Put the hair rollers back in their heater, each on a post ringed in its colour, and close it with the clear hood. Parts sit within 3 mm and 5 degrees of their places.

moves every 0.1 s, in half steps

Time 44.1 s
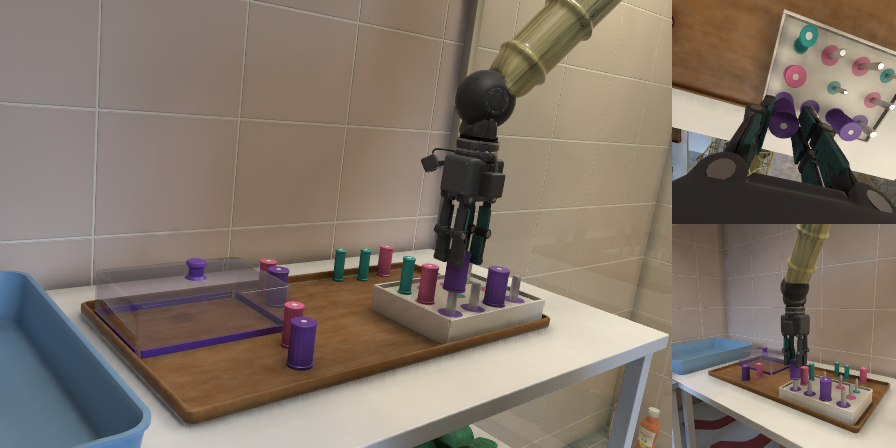C512 R557557486499600501577500563033e637410492

hold
hold
R500500500
hold
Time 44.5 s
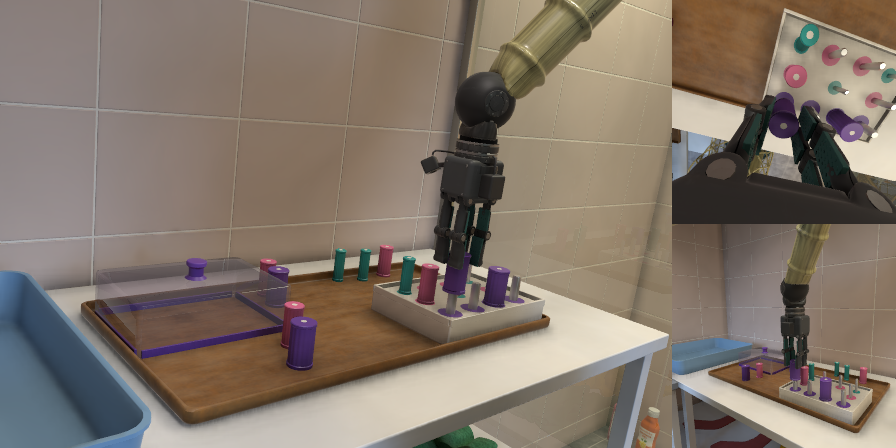C512 R557558486499600501577500563033e636410492

hold
hold
R498498500
hold
hold
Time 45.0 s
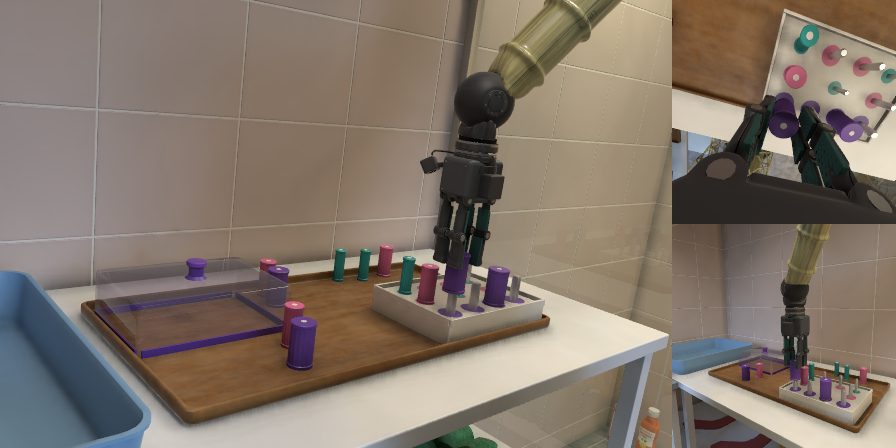C512 R556557486500600501577500564033e636410492

R500512500
R500522500
R500530498e472508500
R498534498e468508501
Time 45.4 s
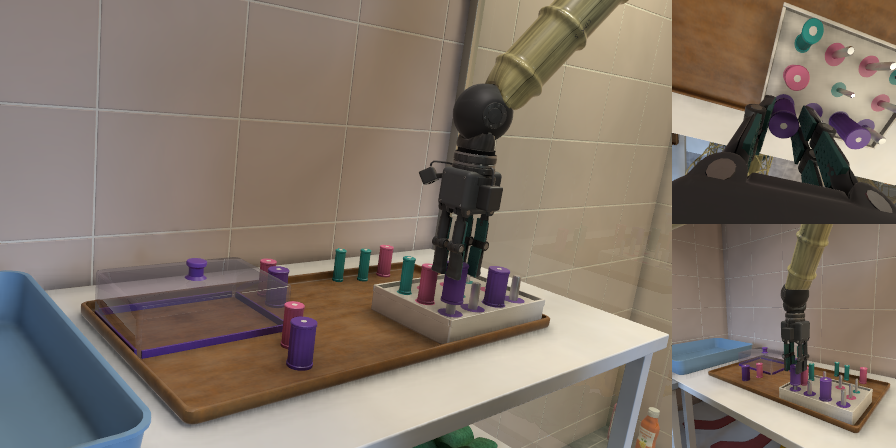C512 R557563486500600501577500564033e633411492

R500528498e474510504
R500520500e484508503
R500512500
R500506500500500500510
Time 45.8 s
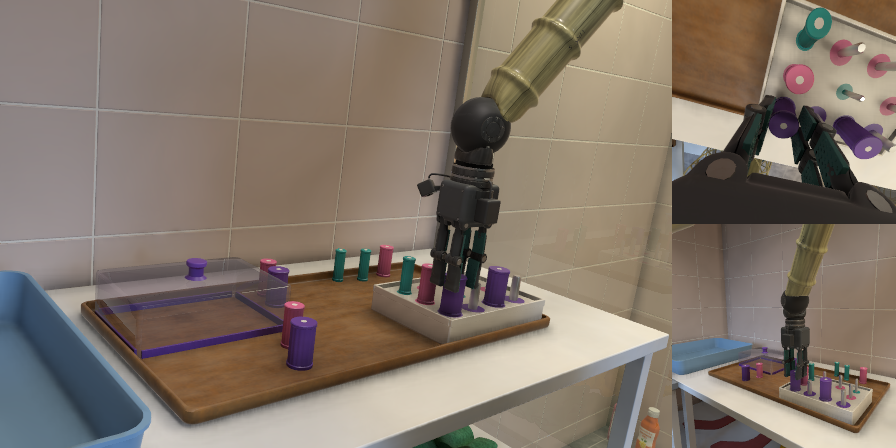C512 R556567486500600501577500563033e629413493

R500502500500500500509
hold
hold
R500496498
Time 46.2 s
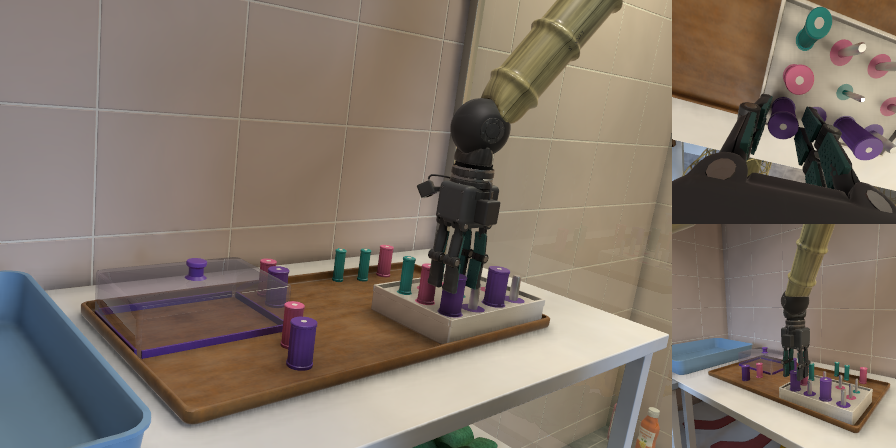C512 R557567486500600501577500564042e629413493

R500480498
R498464498
R491450493
R479446484e514478481
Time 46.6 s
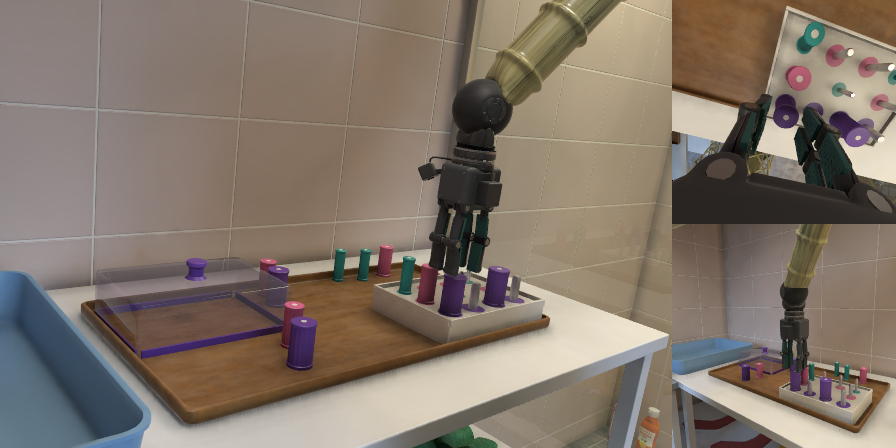C512 R555558485499600501577500564042e634411492

R453460468e474480476
R428480450500500498504e436490476
R415494440e418498477
R413500440e414502474
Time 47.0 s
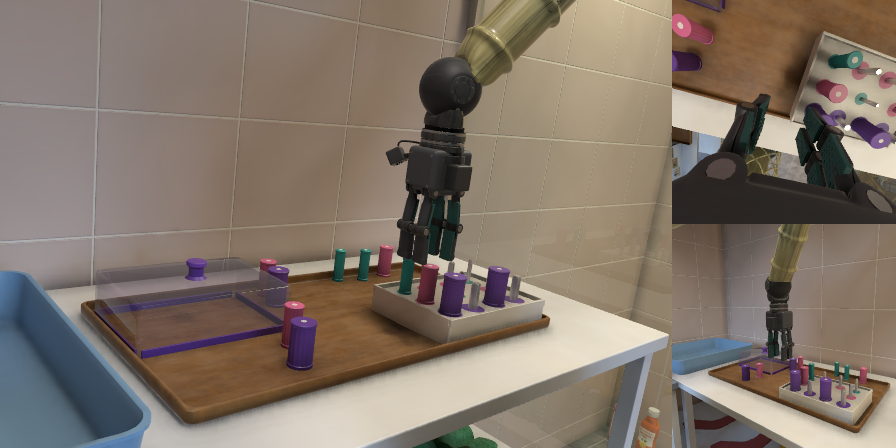C512 R540554474501600501577499563046e622408487

R415500440e416504473
R415500438e418508473
R413502438e420510471
R413506438e420514469
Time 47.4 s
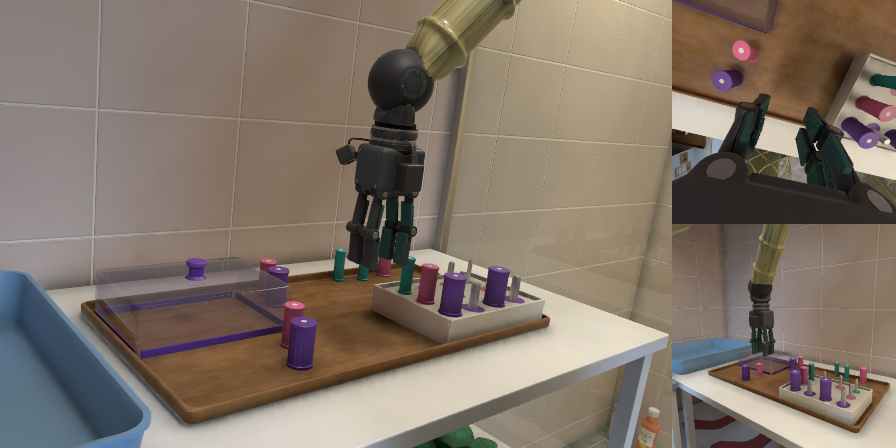C512 R521555461501600501577499563046e604409480

R413510438e419518467
R417518440e420524469
R424528447e424528471
R439536459e434530474
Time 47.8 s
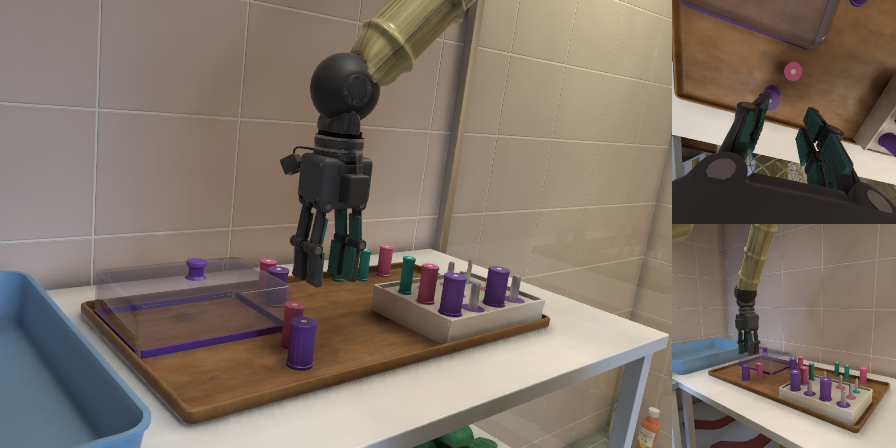C512 R504559449501600501577499563046e586415473

R462540475e449526483
R481538488e467522491
R492528495
R498514498500500502500
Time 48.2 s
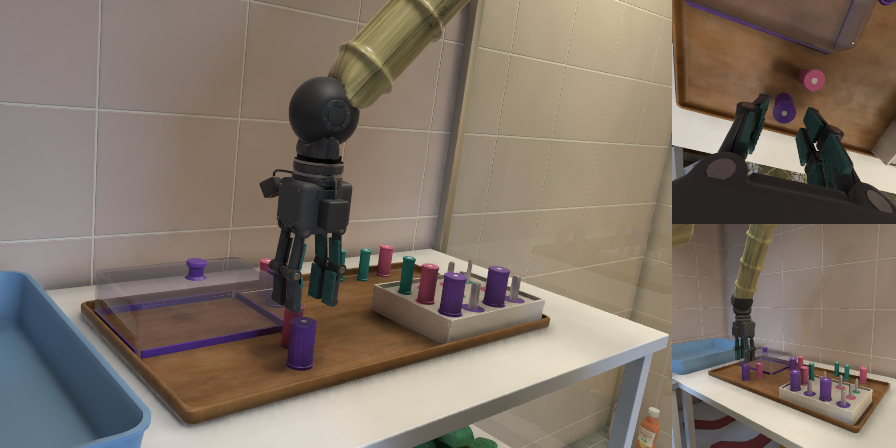C512 R500566446501600501577499563046e577420470

R500504500
hold
R502500502
hold
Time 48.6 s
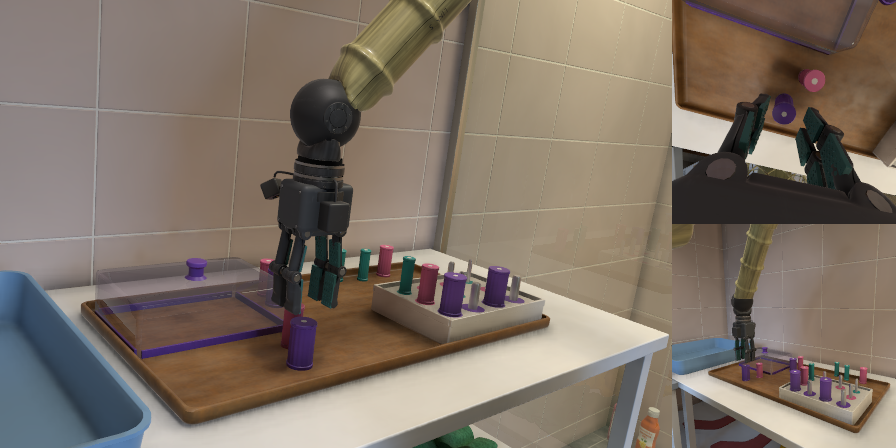C512 R500567446500600501577500563046e577420470

R500500500
hold
Re493490483
Re484476456
Re477468440
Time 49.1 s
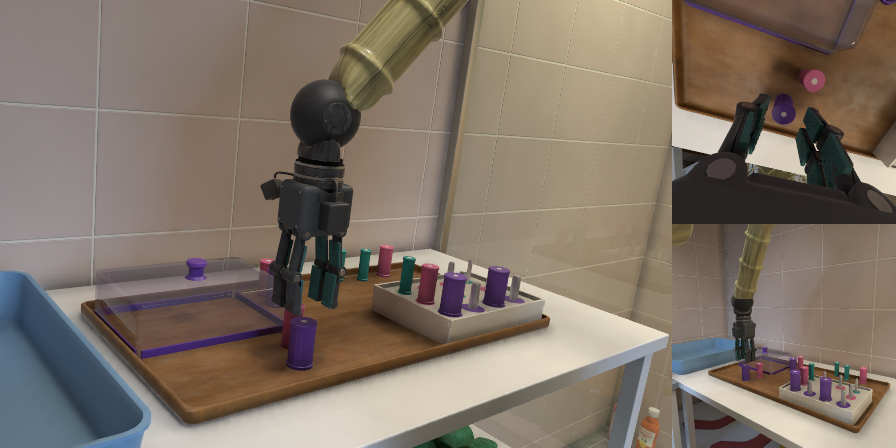C512 R500567446500600501577500564046e575418466

Re478470436
Re478474436
Re478478436
Re479480440
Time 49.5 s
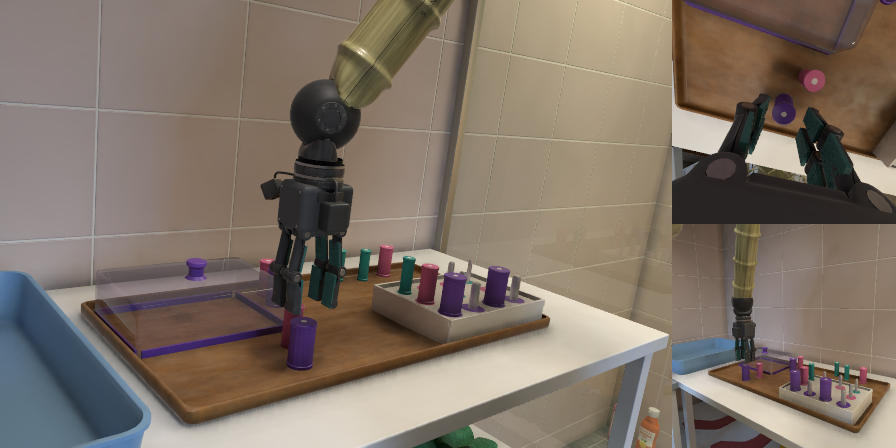C512 R500567446500600501577500563046e570412452

Re481484442
Re484488452
hold
hold
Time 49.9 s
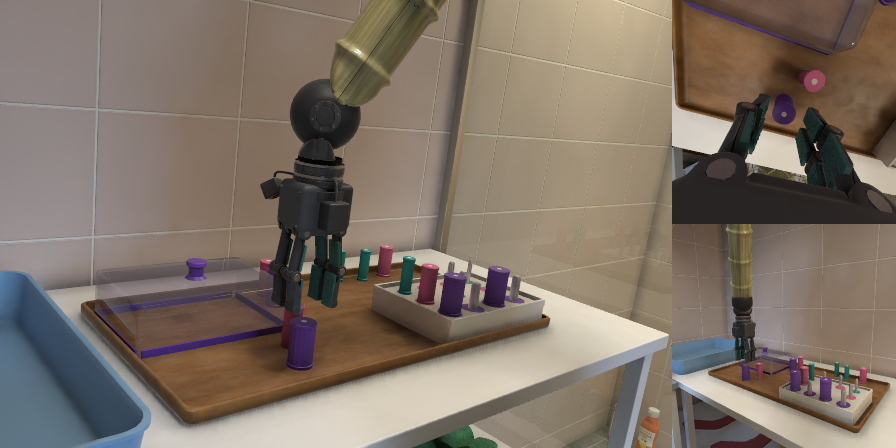C512 R500567446500600501577500563046e567410443

hold
R502514498e497510512
R502528498e494520526
R502538498e489528531
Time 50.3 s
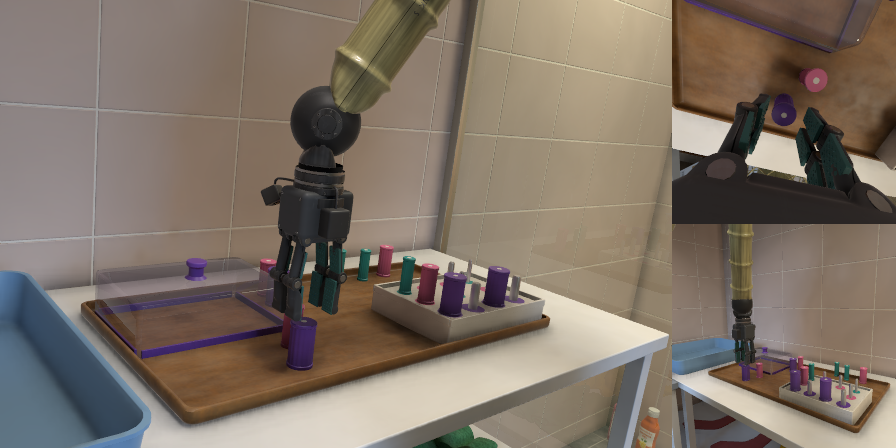C512 R500570446500600501577499563046e566412446

R500538500e489528529
R502528500e492524523
R500516500e496514518
R500508500e497508510
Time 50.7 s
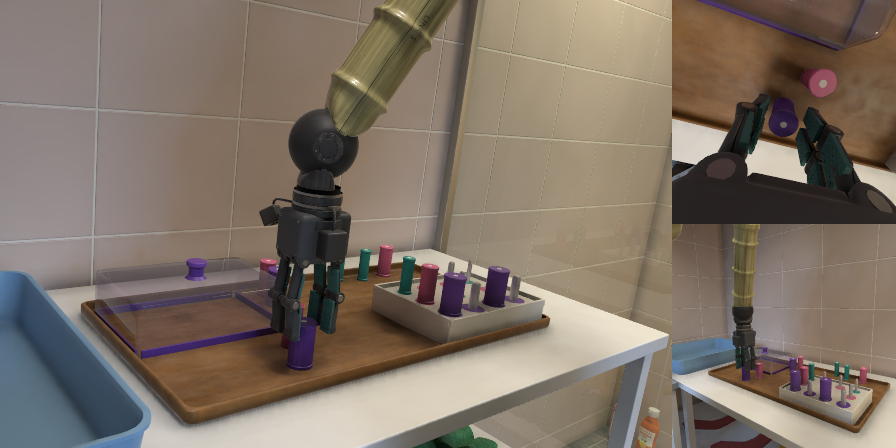C512 R500576446500600501577500563046e565417451

hold
hold
R500498498500500500478
hold
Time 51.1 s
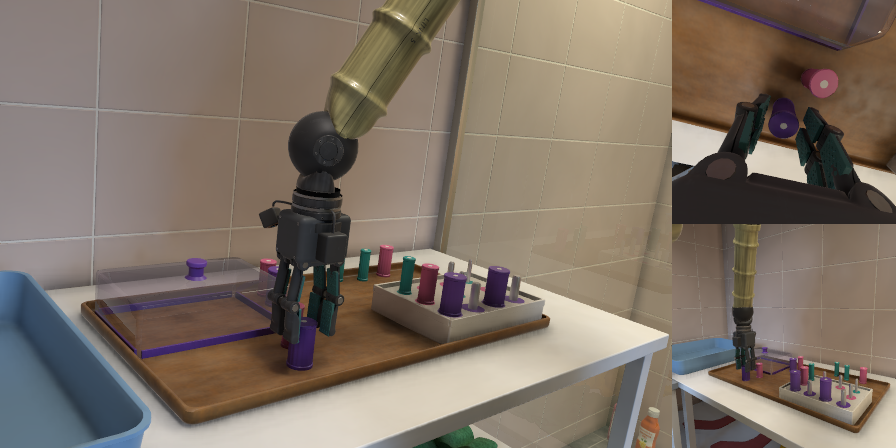C512 R500576446500600501577500563046e564417451

hold
hold
R500498500
R502482500e517492514
